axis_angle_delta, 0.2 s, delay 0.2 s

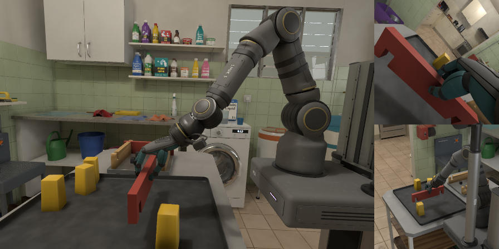R 497 120 116, 19 0 -98, 98 3 19, 14, tips 12 35 103, 20 62 107, 2 61 109. Base. Camera 403 606 325, 1 -99 -15, -100 -1 4

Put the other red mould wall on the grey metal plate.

position: 0.0 0.1 0.9; rotation: 0.63 -0.02 0.78 0.1; gripper: 0.1; thumb: 0.1 0.7 -0.2; index: 0.0 -0.2 0.0; middle: 0.0 -0.3 -0.1
base: 0.0 0.0 0.0
